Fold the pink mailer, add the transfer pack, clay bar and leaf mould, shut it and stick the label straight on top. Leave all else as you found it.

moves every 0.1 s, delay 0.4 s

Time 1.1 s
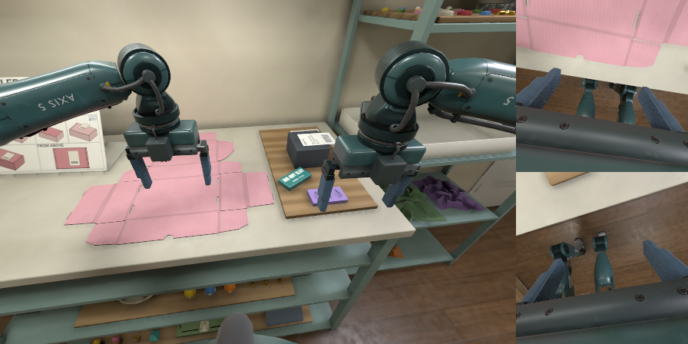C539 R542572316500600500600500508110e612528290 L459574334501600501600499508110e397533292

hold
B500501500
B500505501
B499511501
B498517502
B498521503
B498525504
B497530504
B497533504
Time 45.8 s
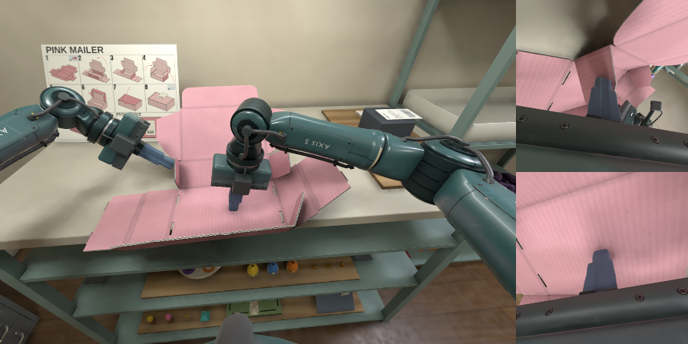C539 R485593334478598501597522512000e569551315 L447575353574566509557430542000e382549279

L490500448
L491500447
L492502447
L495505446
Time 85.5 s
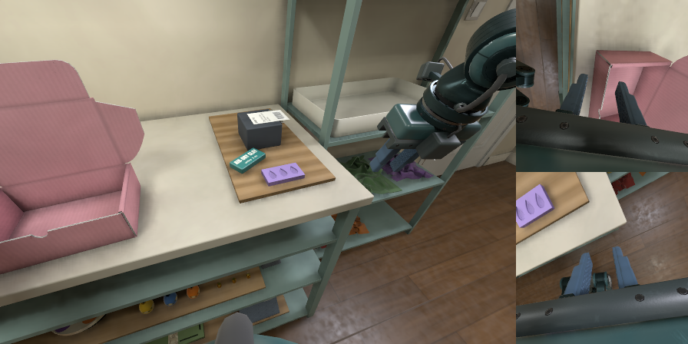C539 R558562331491594533599506509030e622529273 L386564287492591540476459588041e367553203

B506469484
B506472485
R499499500 B505475487
B505477488
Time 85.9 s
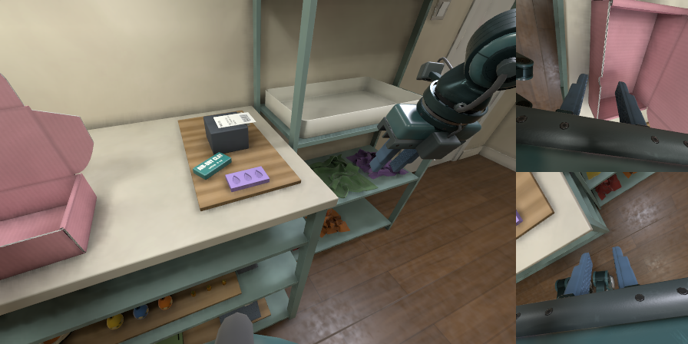C539 R558562331491594533599506509030e622529273 L386563287492591540476459588041e367553203

B504480489
B504483491
B503486493
B502490495
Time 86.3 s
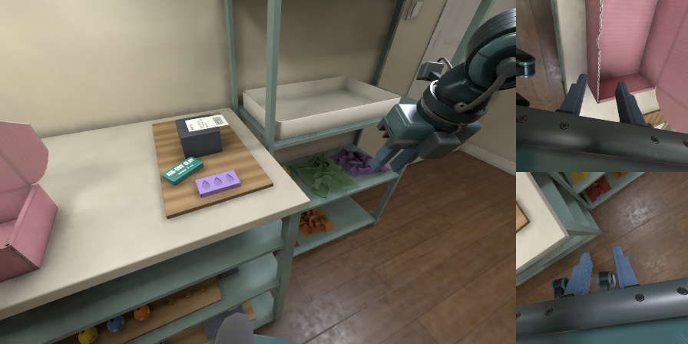C539 R558562331491594533599506509030e623529273 L386563287492591540477459588041e368553203

B502493496
hold
B503498495
B508497485
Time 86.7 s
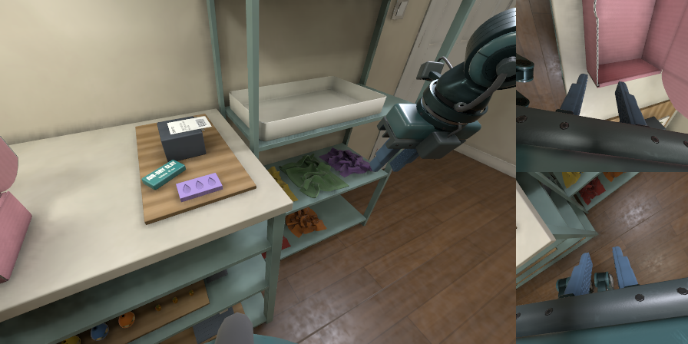C539 R558562331491594533599506509030e623529273 L386563287492591540477459588041e368553204

B515494471
B522491457
B529488446
B534486436
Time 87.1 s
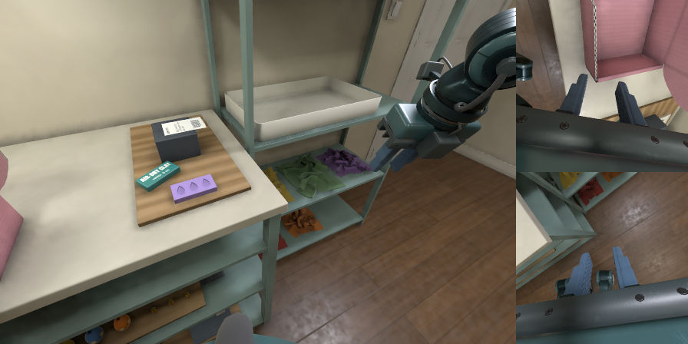C539 R558561331491594533599506509030e624529274 L386564287492591541476459588041e369553204

B537484429
B539483424
B540482423
B539482423
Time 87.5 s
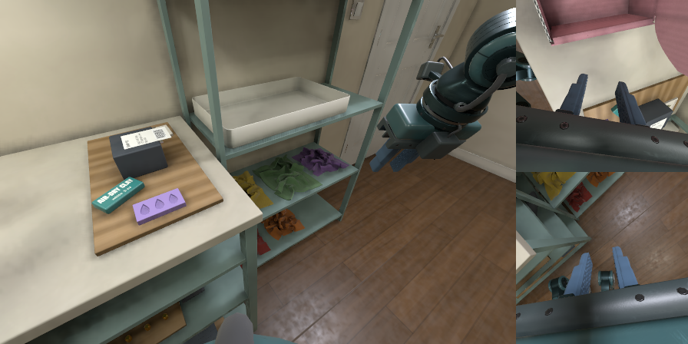C539 R558561331491594533599506509030e622529274 L386563287492591541476459588041e369553200

B537483428
B533486435
B529488444
B523490455
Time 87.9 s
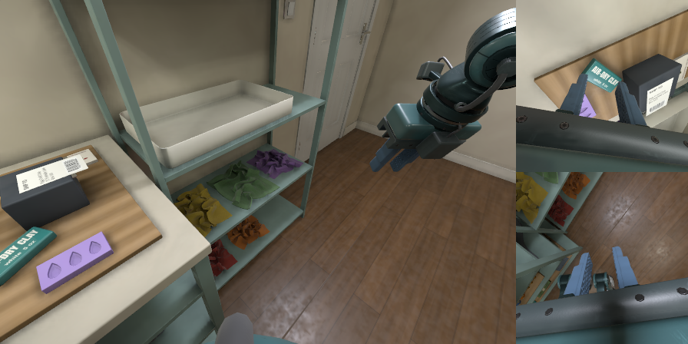C539 R558562331491594533599506509030e622529274 L386564287492591540476459588041e369553198

B517493468
B510497482
hold
hold
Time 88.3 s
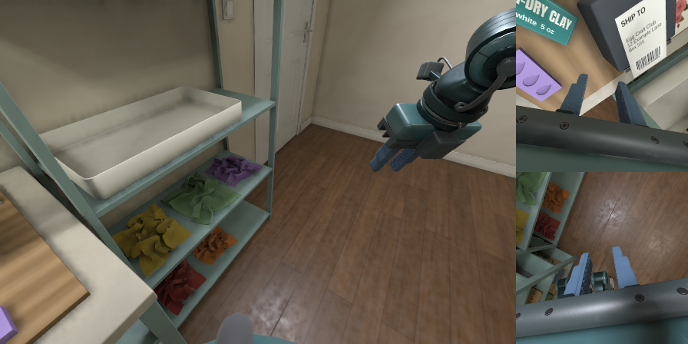C539 R558562331491594533599506509030e623529274 L386564287492591540476459588041e369553201

hold
hold
hold
L478498500496489500514
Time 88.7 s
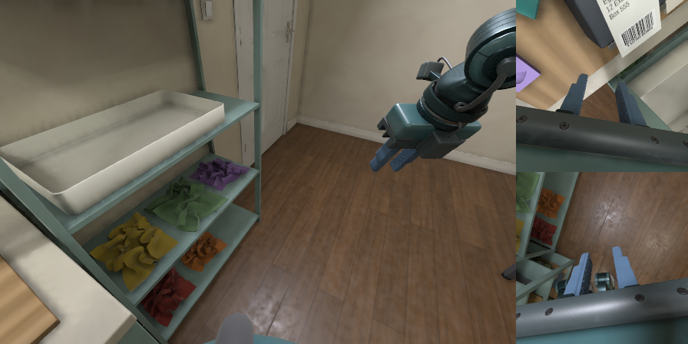C539 R558562331491594533599506509030e624529273 L386564287492591540476459588041e369553204

L457497501492478499529
L447496501491473499500
L448496501491474499530
L450497505492475498500
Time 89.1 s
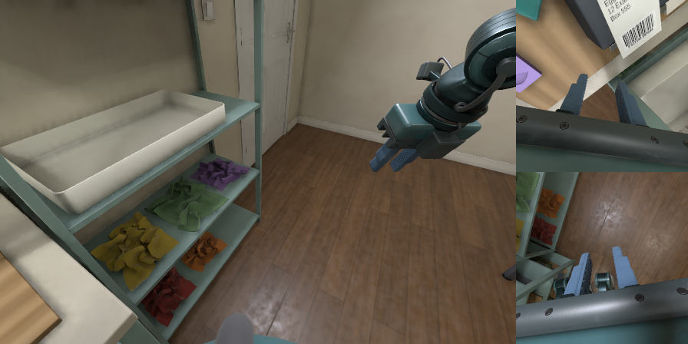C539 R558562331491594533599506509030e624529273 L385563287492591540476459588041e369553204

L452498511492477497521
L455501518492480496500
L458503526493482494510
L461505534494485492500
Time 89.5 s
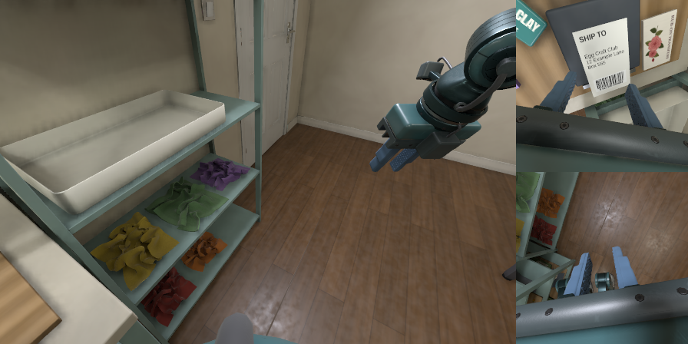C539 R558562331491594533599506509030e624529273 L364562288483596523444471577074e367548209

L464507538495488492506
L469507536496490493500e504481551
L472506533496491493500e509480551
L477503527497493494500
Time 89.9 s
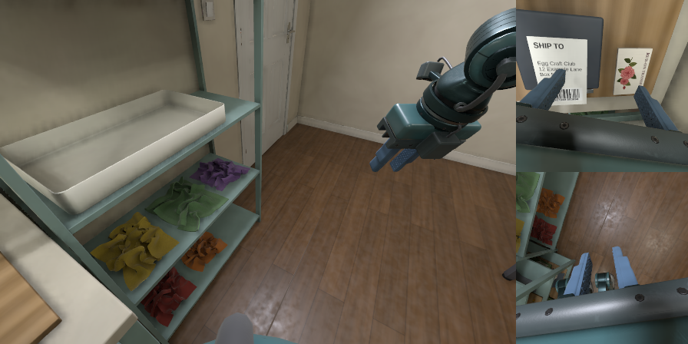C539 R558562331491594533599506509030e624529273 L346562297487599508422485561098e364541222

L487502516
L496501505500499500500
hold
hold
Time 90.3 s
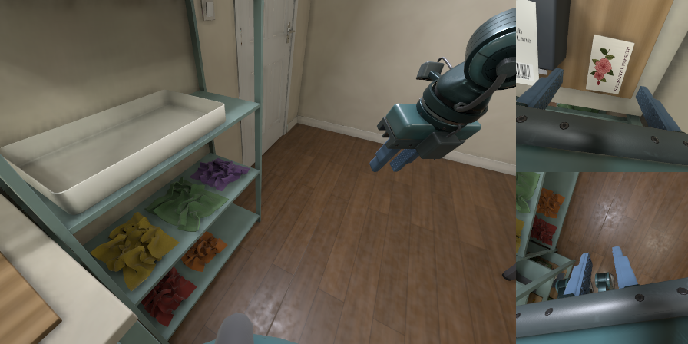C539 R558562331491594533599506509030e624529273 L333565311499600500413499550104e366533244

hold
hold
hold
L499500500
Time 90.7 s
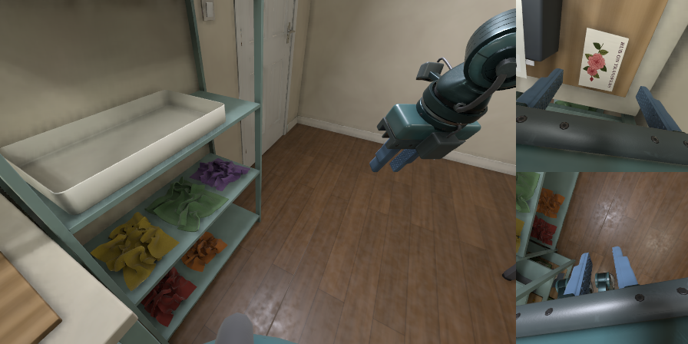C539 R558562331491594533599506509030e624529273 L331565313500600500412500548104e368530251

hold
L500500500
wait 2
L501515500
L502535501500500500497
L502547501
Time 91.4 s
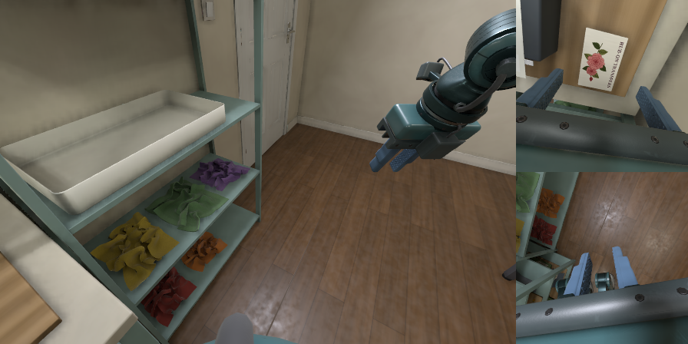C539 R558562331491594533599506509030e624529273 L331565314500600500412500548104e368530251

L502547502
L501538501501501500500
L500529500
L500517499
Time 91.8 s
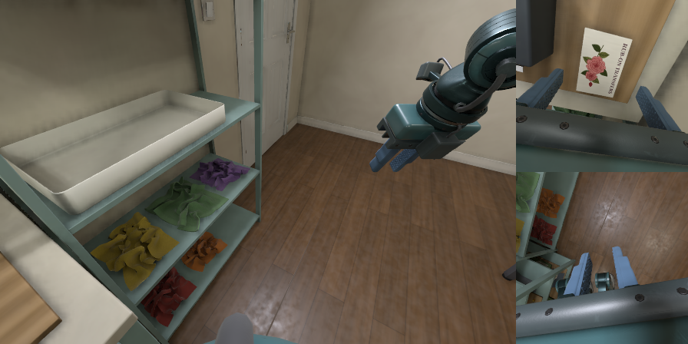C539 R558562331491594533599506509030e624529273 L332575314500600499412500548101e367533249

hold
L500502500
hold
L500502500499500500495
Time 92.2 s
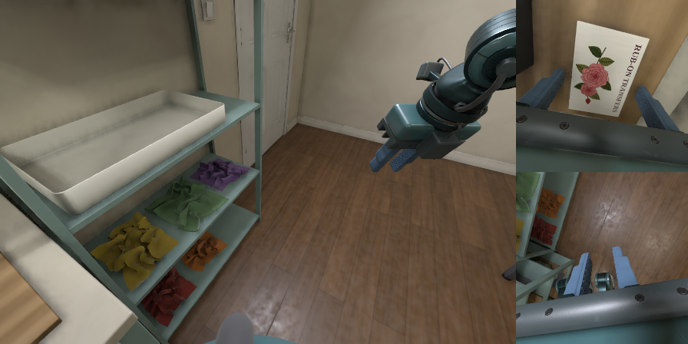C539 R558562331491594533599506509030e624529273 L332589314500600500413500549101e366537247

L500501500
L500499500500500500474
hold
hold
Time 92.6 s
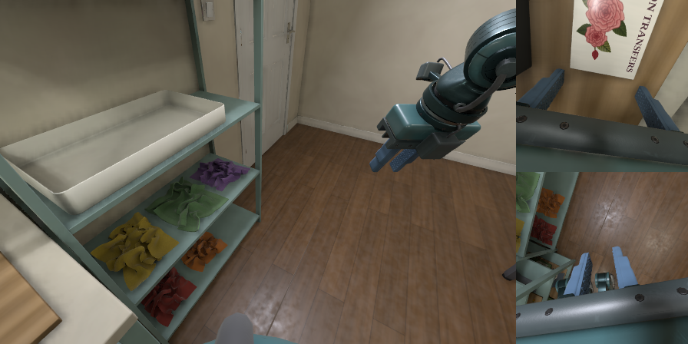C539 R558562331491594533599506509030e624529273 L332590314500600501413500549101e366538247

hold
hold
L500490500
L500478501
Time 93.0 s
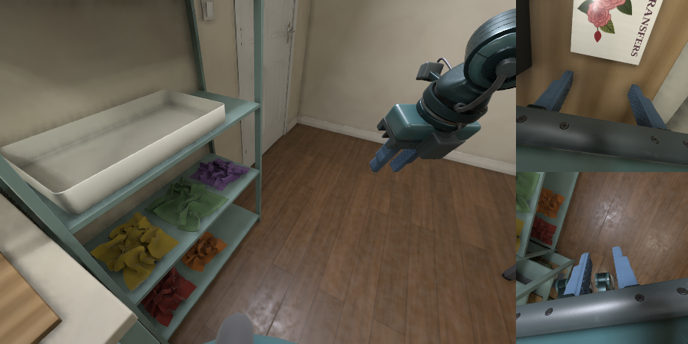C539 R558562331491594533599506509030e624529273 L332590314500600500413500549075e366538247

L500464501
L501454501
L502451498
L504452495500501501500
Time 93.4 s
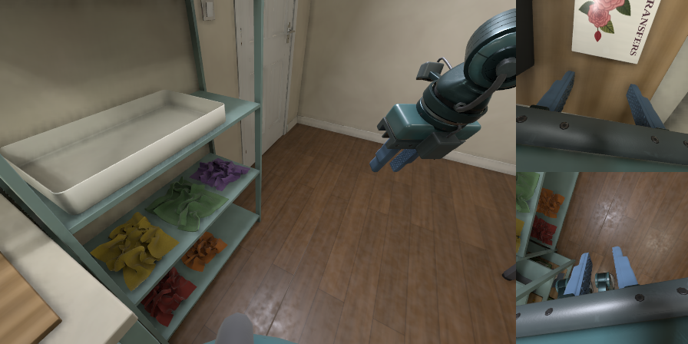C539 R558562331491594533599506509030e624529273 L332587314500600500413500549074e366537247

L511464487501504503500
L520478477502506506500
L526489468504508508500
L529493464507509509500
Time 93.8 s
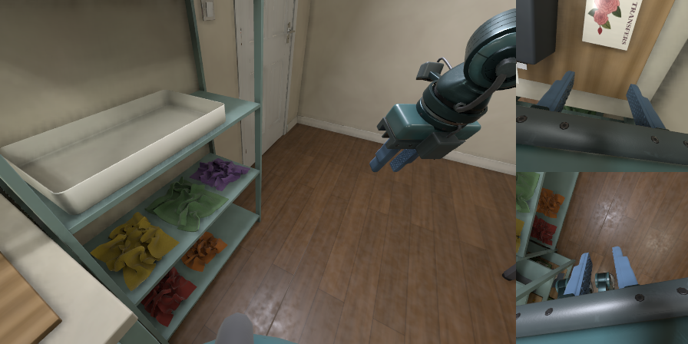C539 R558562331491594533599506509030e624529273 L333568314500600501413499549074e367533249

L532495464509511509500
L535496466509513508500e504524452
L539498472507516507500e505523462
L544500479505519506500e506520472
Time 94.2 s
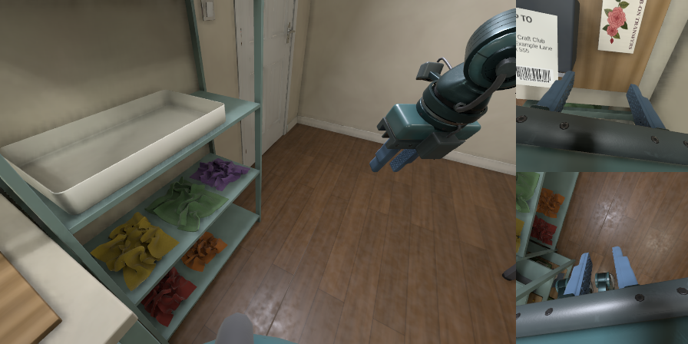C539 R558562331491594533599506509030e624529273 L341559303490599506418488557074e365535237

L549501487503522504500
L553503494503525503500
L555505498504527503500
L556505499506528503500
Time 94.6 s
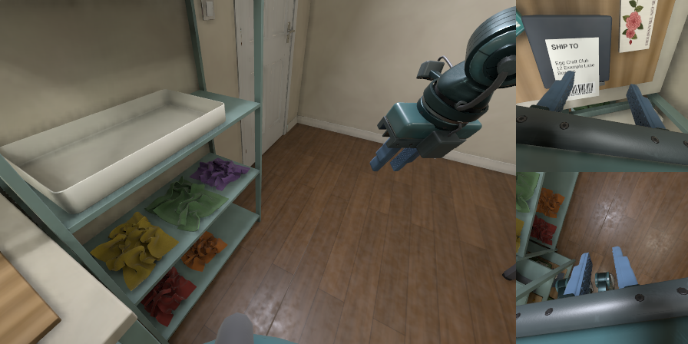C539 R558561331491594533599506509030e624529273 L356557290480596521434471569074e365544216

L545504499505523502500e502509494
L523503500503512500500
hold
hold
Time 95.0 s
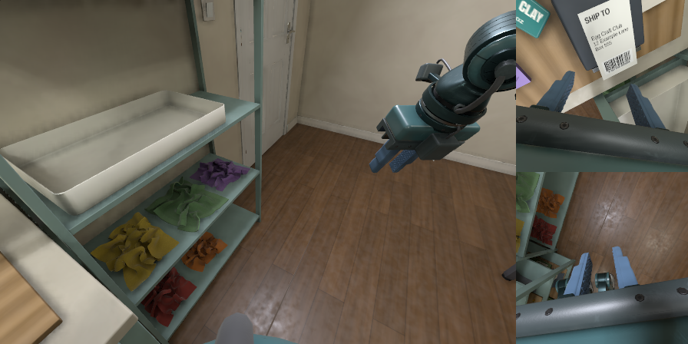C539 R558562331491594533599506509030e624529273 L377559287483593533464463585074e367549210

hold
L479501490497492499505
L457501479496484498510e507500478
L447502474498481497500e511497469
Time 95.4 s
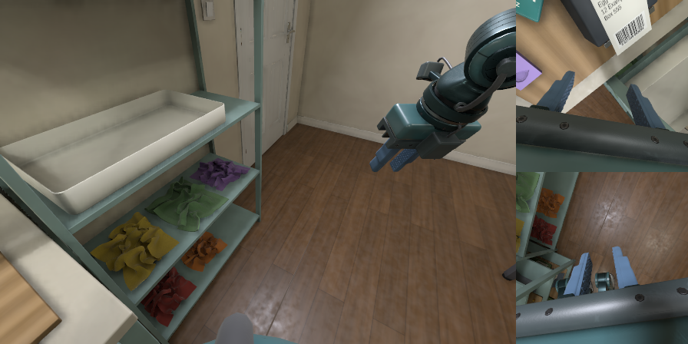C539 R558562331491594533599506509030e624529273 L386559287487591539478459588074e368551208

L447502474501481497506e514492464
L448501475503481498500e515490466
L447501475503481499504e513492474
L450502482501482499500e506495488
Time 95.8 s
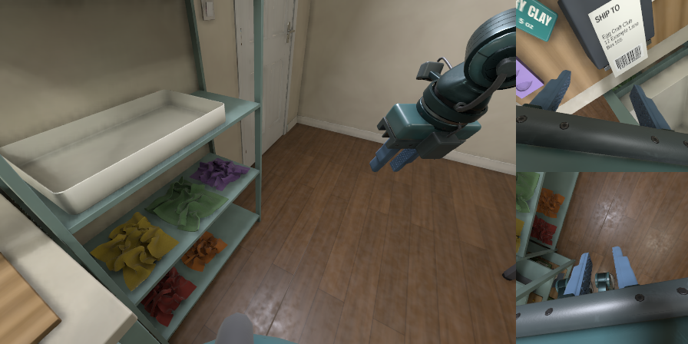C539 R558562331491594533599506509030e624529273 L375560282484593534464463586084e369551204

L453503491498483497504e496495506
L457505506494484494500
L460506520491484492503
L463506532489486490500
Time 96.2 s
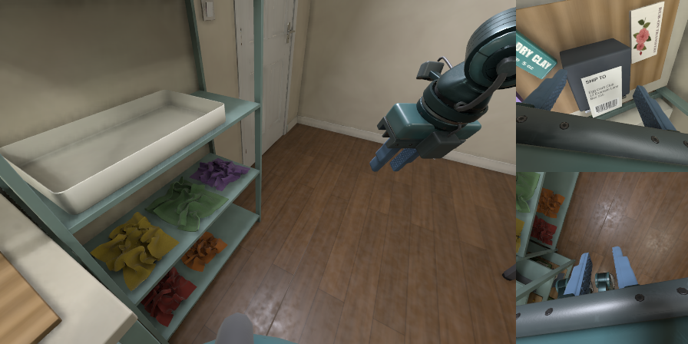C539 R558562331491594533599506509030e624529273 L353560271479592532441462571094e374548191

L466507538488487488503
L470507538489488489500
L475505535491490490500
L480503528493492492500
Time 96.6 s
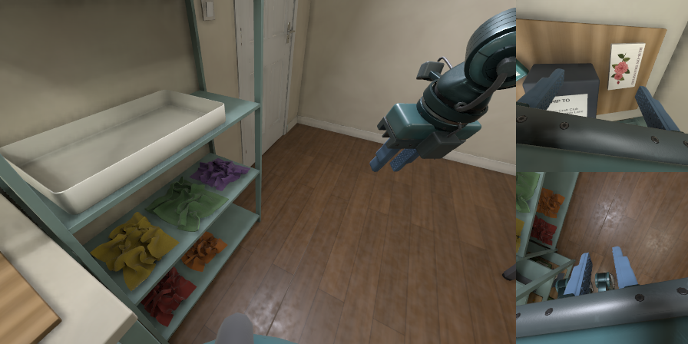C539 R558562331491594533599506509030e624529273 L335562275482597519423475558101e370544199

L490502517496496496500
hold
L500499501
hold
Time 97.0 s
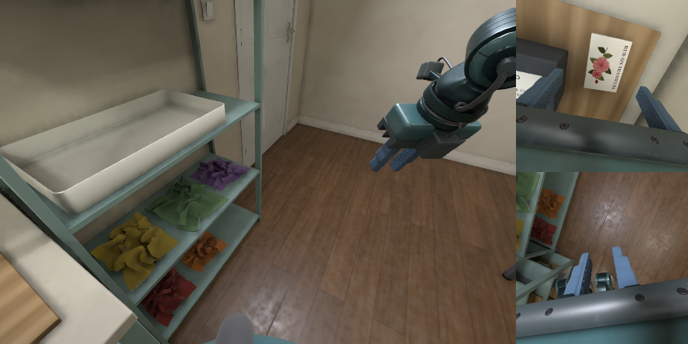C539 R558562331491594533599506509030e624529273 L323565290498600503412497547104e364538228

L500506501
L501525501500501500500
L502542500499501500497
L501548500
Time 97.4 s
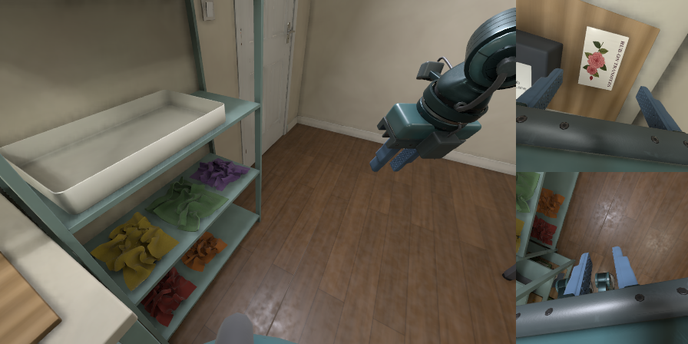C539 R558562331491594533599506509030e624529273 L321565292500600500411500545104e364537237

L501543500500501500500
L501533499
L501523499
L500511500
